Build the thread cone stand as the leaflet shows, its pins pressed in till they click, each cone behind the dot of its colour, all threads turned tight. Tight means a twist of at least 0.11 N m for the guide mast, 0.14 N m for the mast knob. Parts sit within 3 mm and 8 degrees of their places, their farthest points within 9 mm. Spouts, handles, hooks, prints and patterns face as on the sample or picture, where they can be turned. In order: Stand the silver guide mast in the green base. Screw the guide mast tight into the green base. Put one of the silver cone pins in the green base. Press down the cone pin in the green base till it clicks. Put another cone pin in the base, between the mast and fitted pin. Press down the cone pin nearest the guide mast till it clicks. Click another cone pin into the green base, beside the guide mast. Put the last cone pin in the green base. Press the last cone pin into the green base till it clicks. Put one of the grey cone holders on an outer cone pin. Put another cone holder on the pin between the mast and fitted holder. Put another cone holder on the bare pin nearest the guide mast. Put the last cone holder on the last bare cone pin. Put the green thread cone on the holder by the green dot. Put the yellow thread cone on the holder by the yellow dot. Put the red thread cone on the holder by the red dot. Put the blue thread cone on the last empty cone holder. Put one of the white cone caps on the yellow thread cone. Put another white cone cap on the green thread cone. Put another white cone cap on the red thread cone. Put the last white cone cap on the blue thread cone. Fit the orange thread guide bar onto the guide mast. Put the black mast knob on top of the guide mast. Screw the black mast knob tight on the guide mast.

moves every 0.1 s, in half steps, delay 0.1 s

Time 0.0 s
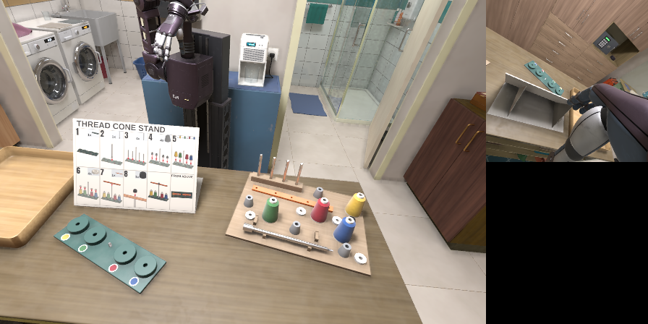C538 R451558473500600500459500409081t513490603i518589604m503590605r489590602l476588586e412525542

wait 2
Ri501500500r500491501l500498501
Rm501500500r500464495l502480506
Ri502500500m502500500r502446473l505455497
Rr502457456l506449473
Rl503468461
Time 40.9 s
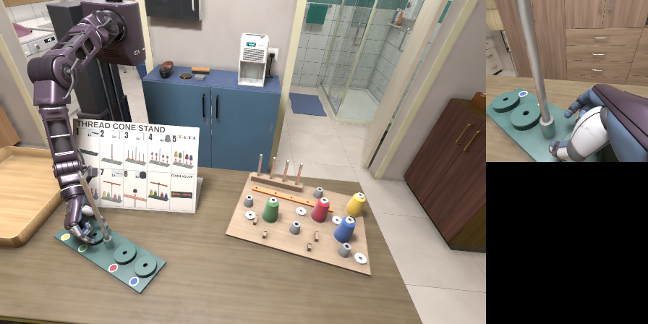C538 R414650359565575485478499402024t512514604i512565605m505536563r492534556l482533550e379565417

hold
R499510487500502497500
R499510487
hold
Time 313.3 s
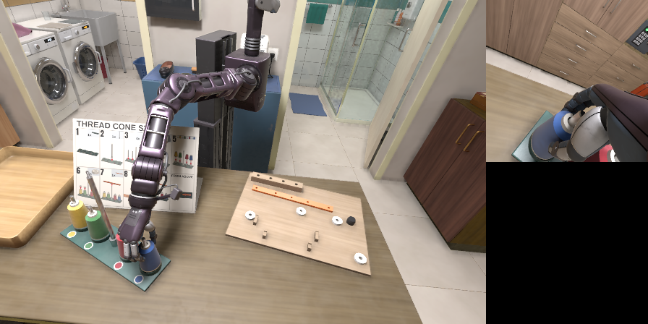C538 R453640343515599495460501408036t512513604i520561605m505562605r492535547l482535543e459575423

hold
hold
Rt500507499i499497499m500497499
Rt501500500i499500500m500499500r501499500
Rt500498500i500502500m500502500
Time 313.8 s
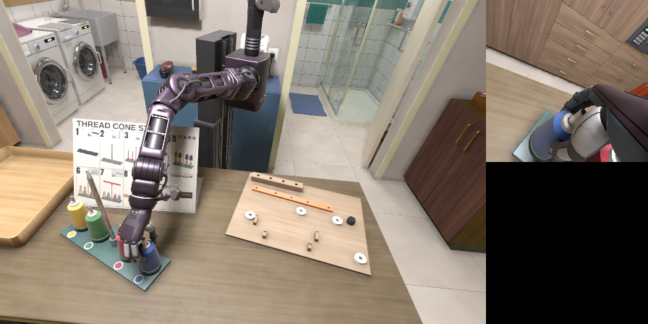C538 R453640343515599495460501408037t512513604i520562605m506562605r491536547l482535543e459575423

Rt500496500i500504500m500504500
Rt500494500i500508500m500508500r500500501l500500501
Rt500496500m500507500r500498503l500498504
Rt501498500r500499505l500499503
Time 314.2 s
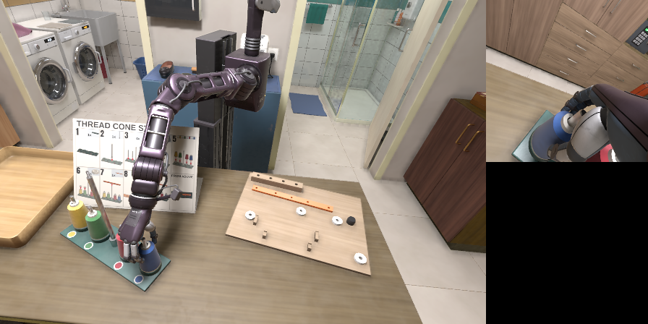C538 R453640343515599495460501408045t512509604i520566605m506567605r492535547l482535543e459575423

Rl501499505
R489498488r500500502
R489480488t500501500r499500502l500499503
R488466489
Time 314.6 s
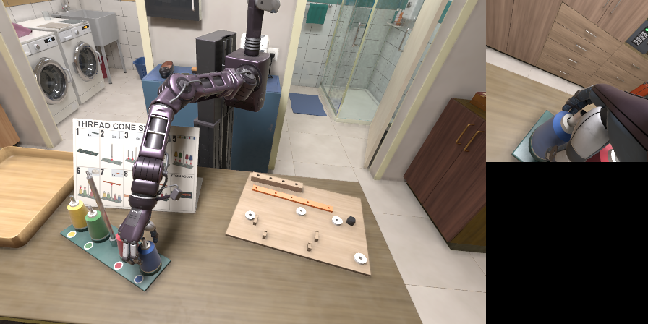C538 R453640343515599495460501408052t513507604i520571605m506571605r492534552l482533548e459574423

R489458491r500500502l500500501
R491466490r500500502
R492486488
R492502488
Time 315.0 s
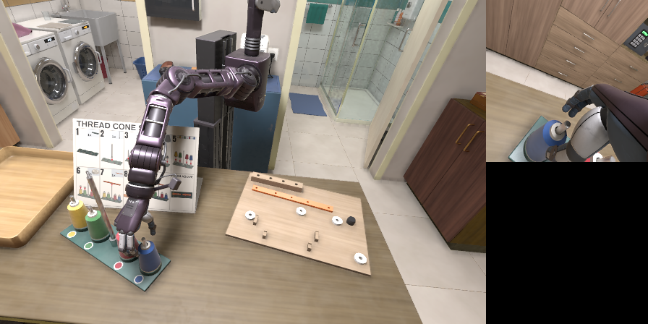C538 R453631343514599495460501409051t513507604i520571605m506571605r492534554l482533550e458570425

hold
hold
R513494491501502504500i500499500m500499500
R539482492502504506500t500506500i500497500m500497500
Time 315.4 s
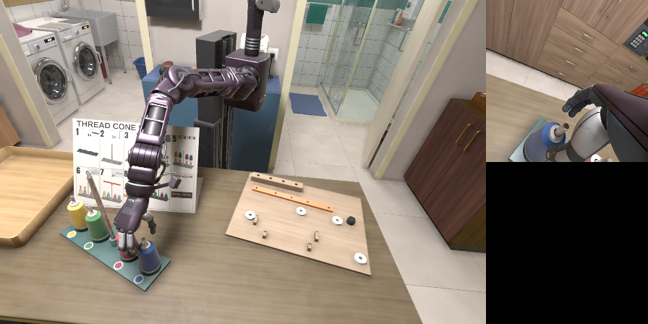C538 R453630343514599495460501408051t513508604i520571605m506571605r492534555l482533550e458570425

R571474501504504507500t500503500m500496500
R593474508504504507500t500507500i500496500
R604480518504504507500t499500500i500499500m499500500
R608490525502504506500t500499500m499500500e564396521
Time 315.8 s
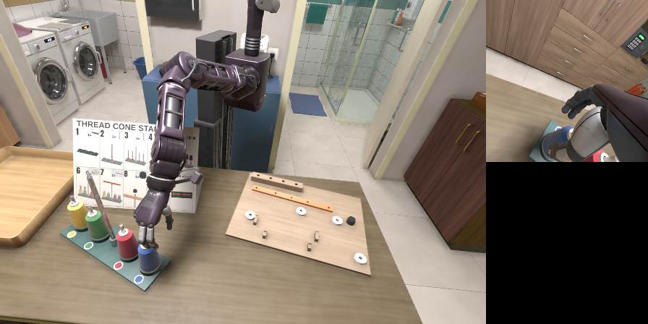C538 R467625345510599496457501410043t513512604i520568605m506568605r492534555l482533550e466558423

R606500535502504506500t500498500e562408522
R604508545504506504500
R599520554504506504500m501500500
R593530559504504504500
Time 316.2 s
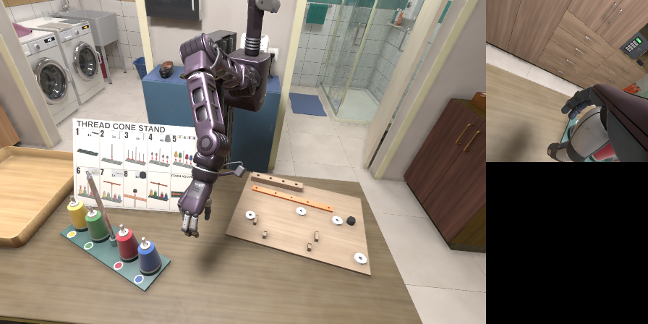C538 R489624353505600498455500411044t512511605i520567605m505568605r492534555l482533550e478546423

R587538565504504504500
R580544566503506503500
R571552571501506501500
R565560573503504500500
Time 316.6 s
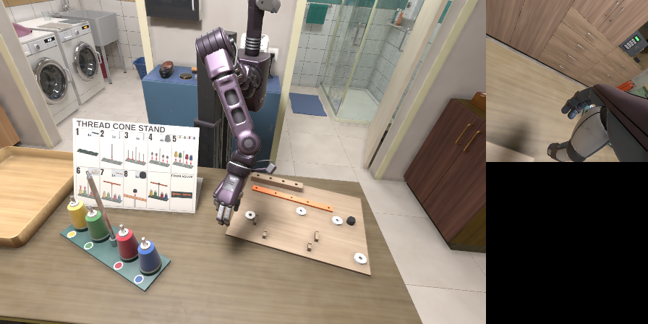C538 R507631367501600500452500412044t512511605i520567605m506568605r492534555l482533550e488543421

R555566574503504500500
R547568571
R535562560500504500500
R523552544501504499500
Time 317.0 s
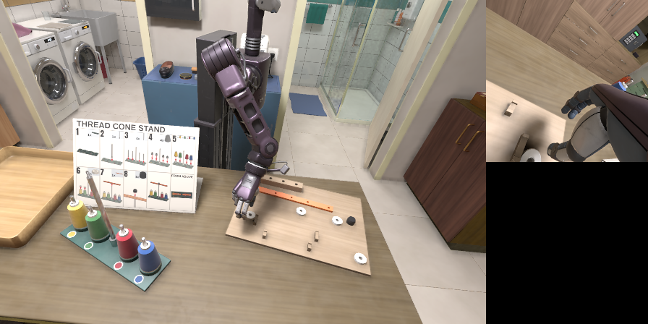C538 R519644383500600500450500414044t512511605i520567605m506568605r492534555l482533550e491549416

R511532522501504499500
hold
R500504497
hold
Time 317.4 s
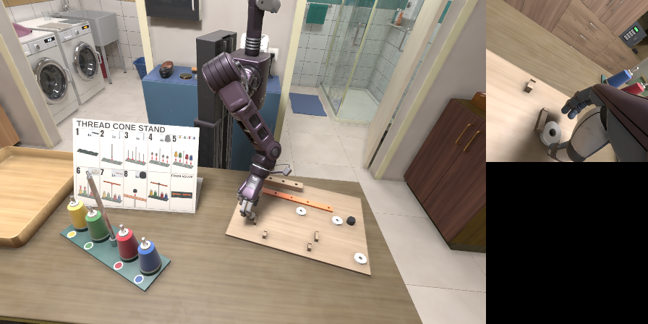C538 R522650390500600500448500415044t512511605i520567605m506568605r492534555l482533550e492556413

hold
R502520496
R502534496
R502540496
R500534497
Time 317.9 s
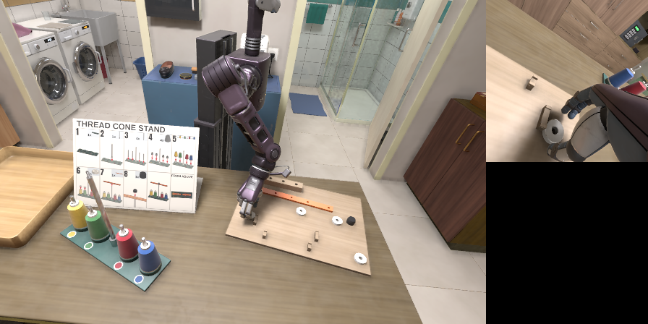C538 R522653390500600500448500415044t512511605i520567605m506568605r492534555l482533550e492558412

R500522497
R500512497
hold
Rt500505500i500495500m500495500
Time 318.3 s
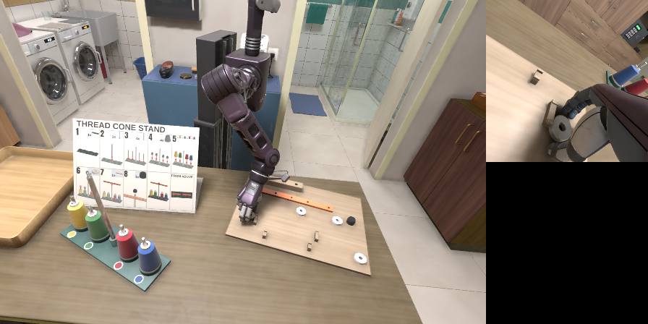C538 R522657390500600500448500415044t512511604i520567605m506568605r492534555l482533550e492562410

hold
Ri500495500
Rt500505500i500496500m500495500
Ri500496500m500496500
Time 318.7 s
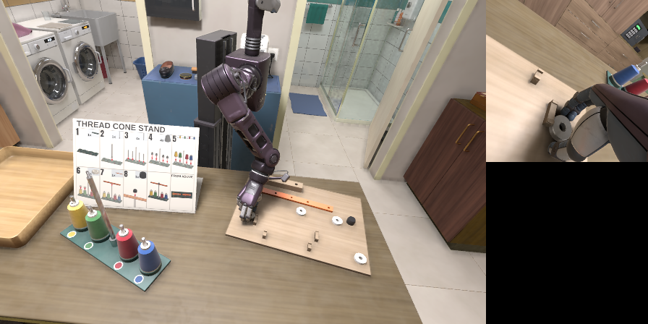C538 R522657390500600500448500415038t512513605i520563605m506564605r492534555l482533550e492562410

Rt500505500i500496500m500496500
Rt500505500i500496500m500496500
Rt500506500i500496500m500496500
Ri500496500m500496500
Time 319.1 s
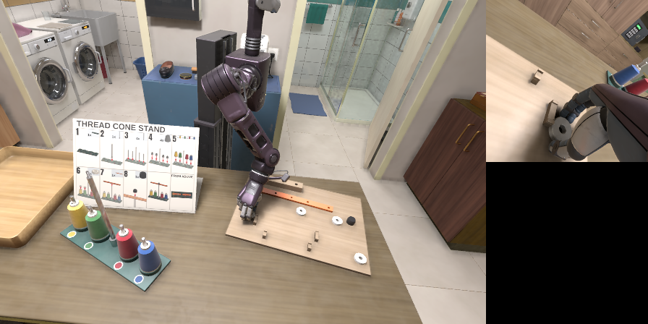C538 R522657390501600500448501415031t512515605i520559605m506559605r492534555l482533550e492562410

Rt501503499i500499500m499500500
Rt501513498i499496499m499496499r500500499
Rt502523494i499491498m499492497r500500498l500500498
R500504497t503529491i498488496m500488495
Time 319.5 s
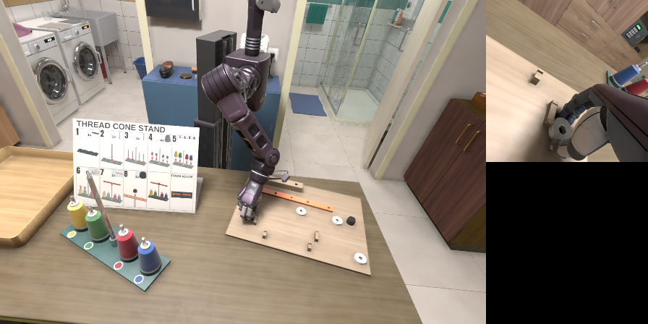C538 R522657390501600500448500415028t512517605i520557605m505557605r492534555l482533550e492562410

R500484497i498487496r500500498l501500498
R500464494t502527491i498485495m500486494r500500498l501501498
R500468497m500486495r500500498
Rr500500498l500500498
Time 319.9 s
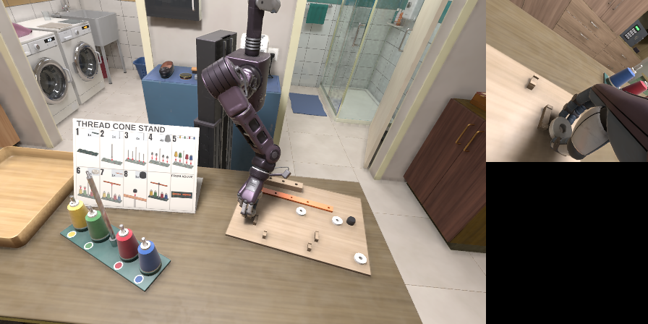C538 R522652390500600500448500415025t512519604i520557605m505557605r492534552l482534547e492558412

hold
Ri498486496r500500498l500500498
hold
hold
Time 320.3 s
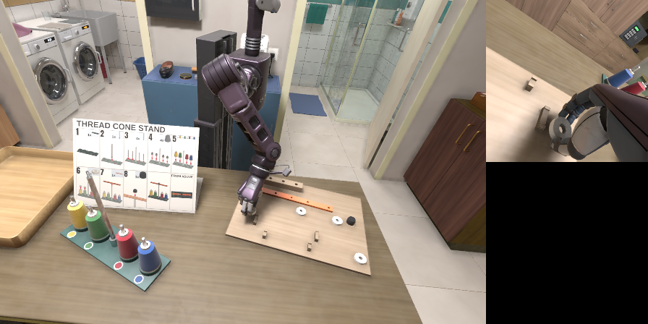C538 R522651390500600500448500415025t512519605i520556605m506557605r492534550l482534545e492556412

R484490491500512500500r500501498l500501498
R460476482501524501500
R433464476501530501500
R415460474501530501500
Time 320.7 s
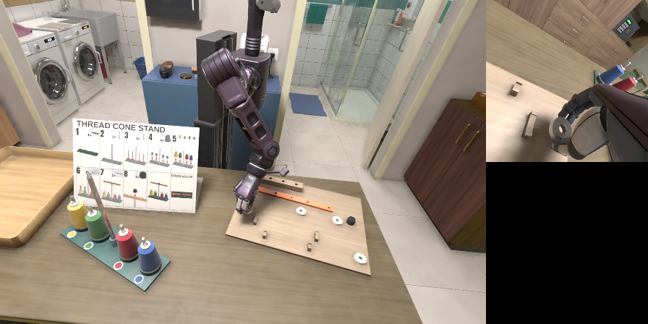C538 R517647388500600500439500421025t512519605i521556605m506557605r492534548l482535543e492553414

R405458472500530500500
R401460470501528501500t503527491r500501499
R403464471501526501500
R401466473501524501500
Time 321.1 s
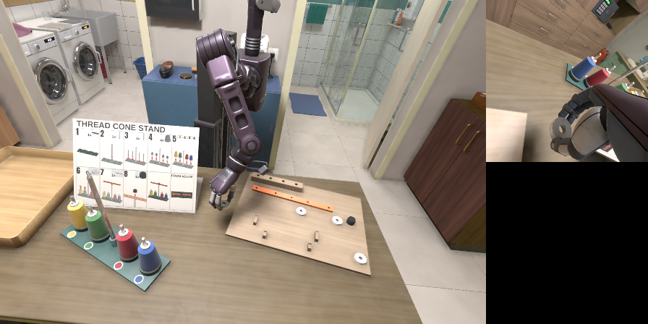C538 R497638384500600500425500434025t512519605i521556605m506557605r492535547l482535543e487543421

R400466474501520501500
R398468475501518501500
R398470475501518501500
R398472475500516503500
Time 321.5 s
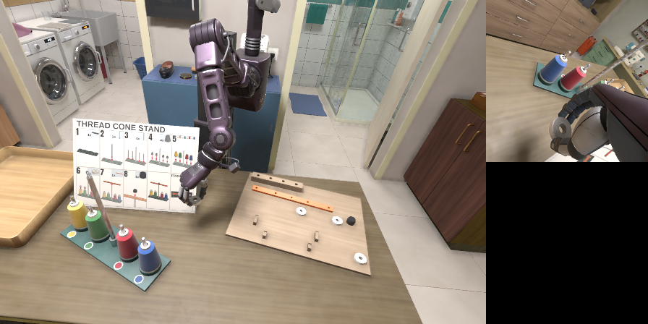C538 R476631380500600501416500446025t512519605i521556605m506557605r492535547l482535543e482538427

R397474477499514501500
R392476478500512500500
R391478479501510501500
R391482479500508503500
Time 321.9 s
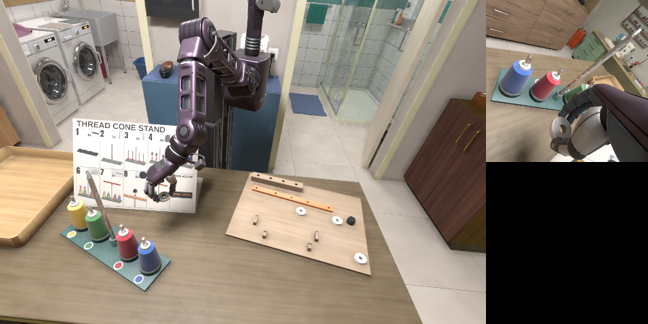C538 R454625376500600501411500454025t512519605i521556605m506557605r492535547l482535543e475538431

R391484482500506503500
R389486483500506503500
R385488484
R383492486
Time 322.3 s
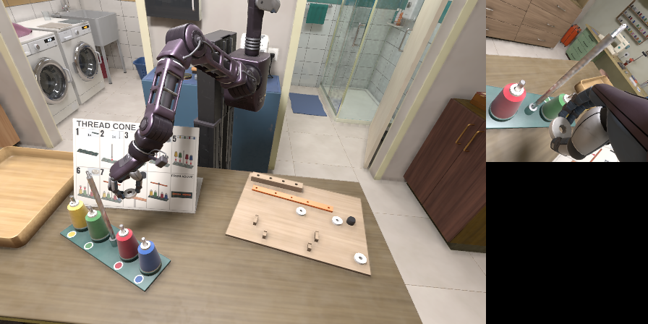C538 R432622374499600501409499458025t512519605i521556605m506557605r492535547l482535543e466543433

R382496487501500501500t504527491m499486494r499501500
R383500489501498501500
R386506489500494503500
R391510492501492504500
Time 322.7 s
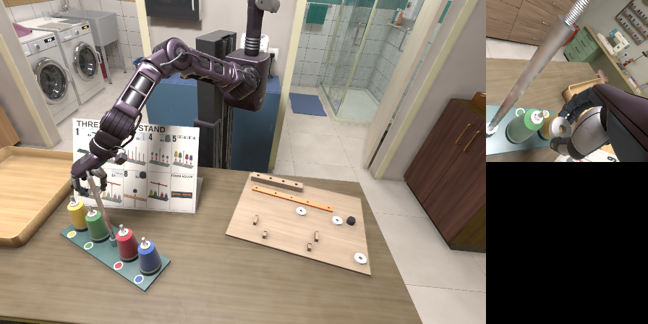C538 R410621374499600501410500457025t513518605i521556605m505556605r491536547l482535543e455554436

R411516493501492504500
R432520493500492503500
R459516490
hold
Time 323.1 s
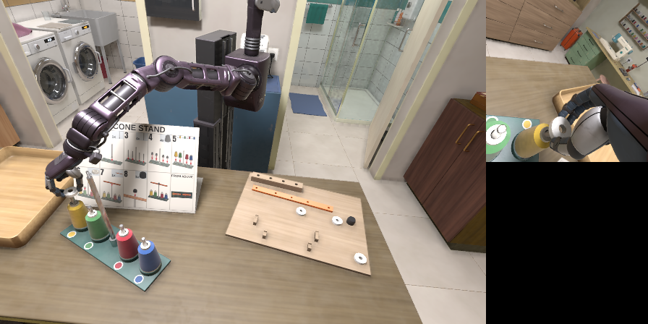C538 R395623374498600501412499452025t513518605i520556605m505556605r491536547l482535543e448567437

hold
hold
R489508491
R489512491
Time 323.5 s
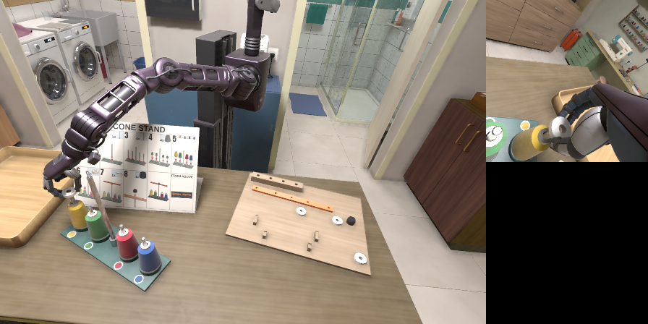C538 R394623374497600501413498451025t513518605i520556605m505556605r491536547l482535543e447568436

R491514492
R491516492
R489516491
R489518491
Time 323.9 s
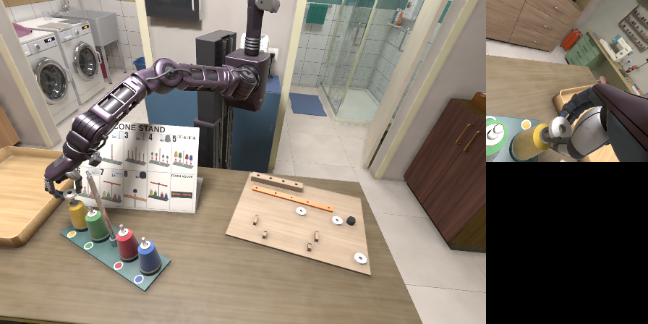C538 R394625374497600501413498451025t513518605i520556605m505556605r491536547l482535543e447569436

hold
R488510492t501527491i497485495
hold
hold
R489506491
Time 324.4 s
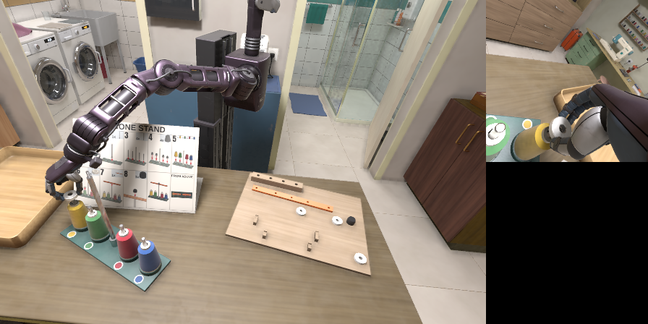C538 R394626374497600501413498451025t513518605i520557605m505556605r491536547l482535543e447570436

hold
hold
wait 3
R488516492
R488524492
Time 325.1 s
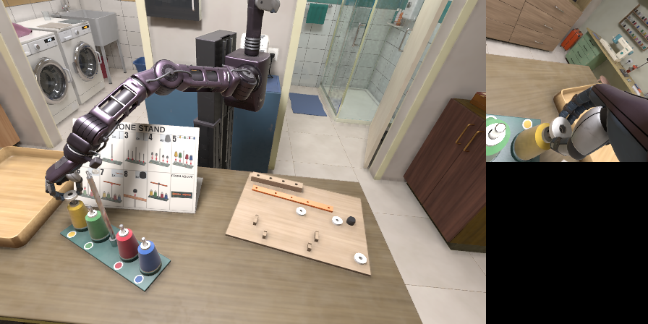C538 R394626374497600501413498451025t512518605i519556605m505556605r491536547l482535543e447569436

R489532491
R489536491
R489536491
R489534491
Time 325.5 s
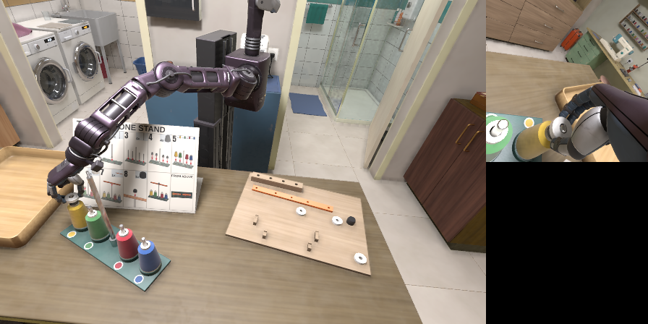C538 R394630374497600501413498451025t512518605i519556605m505556605r491536547l482535543e447571436

R489526491
hold
R489514491
hold
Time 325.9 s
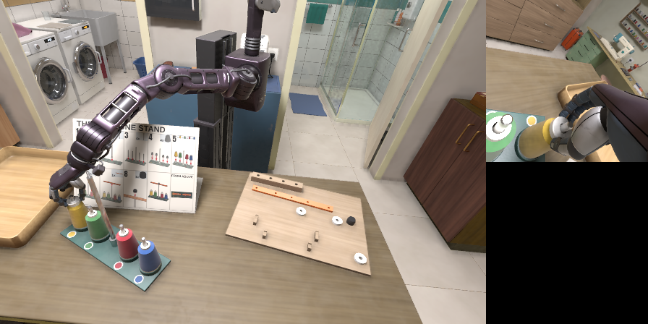C538 R394632374497600501413498452025t512518605i519557605m505556605r491536547l482535543e447573436

hold
R488512489
R488510489t500521494i499489496m500490496
Rt500507499i500496499m500496499
R489510491t500499500i500501500m500501500
Rt500497500i499504500m500503500
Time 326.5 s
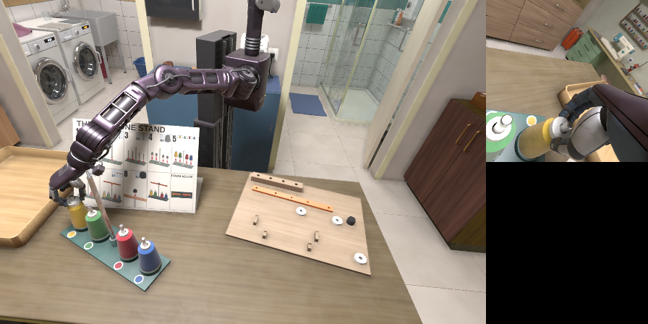C538 R394632374497600501412498452026t512518605i520557605m505556605r491536547l482535543e447573436

Rt500496500i499505500m500505500
Rt500493500i500510500m500510500r500499504l500499503
Rt500495500i500507500m500508500r500499503
Rt500498500r500498506l500499505
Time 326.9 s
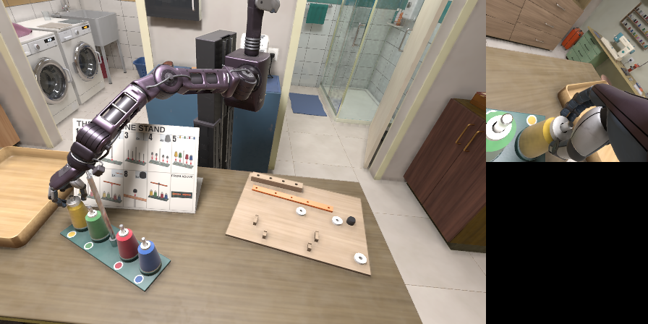C538 R394633374497600501413498452037t512513605i519563605m505562605r491536548l482535543e447573436

R489502491t500501500m500501500r500500503
R489476491r500500503
R489452491l501500501
R489460491r500500502l501500501
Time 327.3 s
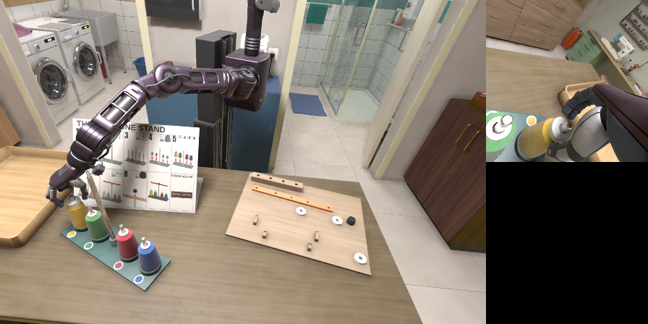C538 R394631374497600501413498452043t512511605i519567605m505567605r491535553l481534548e447571436

hold
Rl500500501
Rr500499501
R488506492
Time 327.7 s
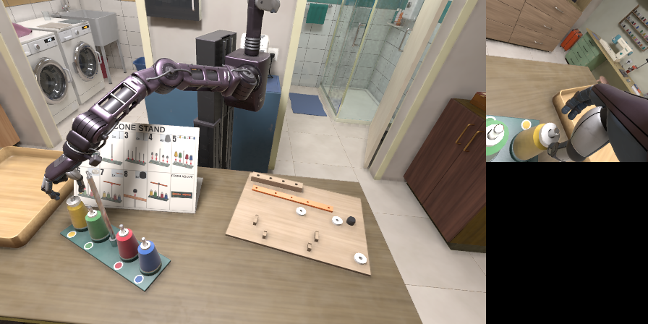C538 R394625374497600501413498451043t512512605i519567605m505567605r491535555l482533549e447569436

R499500493504500502500t500499500m500501500
R517492495508498503500
R546488497512494508500
R575490500515494508500
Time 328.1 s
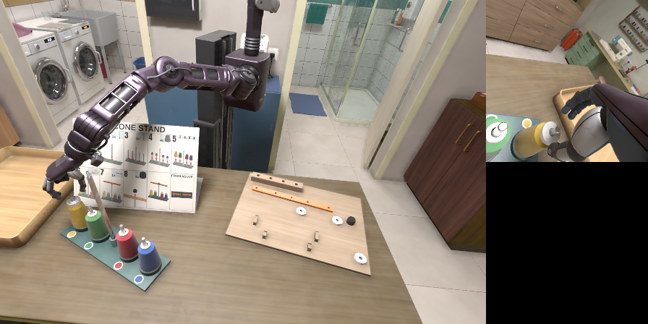C538 R397624374496600503413498451043t512511605i519567605m505568605r491534555l482533549e448566436

R599496503515492508500
R612502505515492508500
R614506508514492507500
R616508507512490505500e567410515
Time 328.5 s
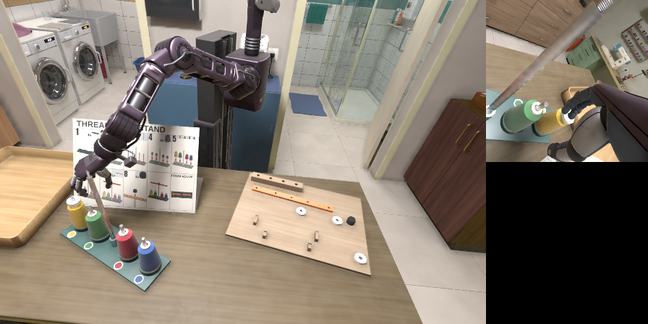C538 R416622376489599513416498446044t512511605i519567605m505568605r491534555l482533549e459550434

R616510507510490505500e564420518
R616510507508490503500
R616512507508490503500
R617514506507488502500
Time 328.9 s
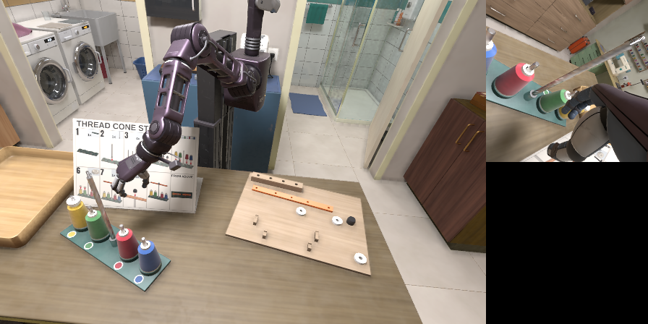C538 R440623379484597519420498440044t512511605i519567605m505568605r491534555l482533549e471541431

R616516507505488503500
R616516507504488502500
R617518509504488502500
R617518509503486500500
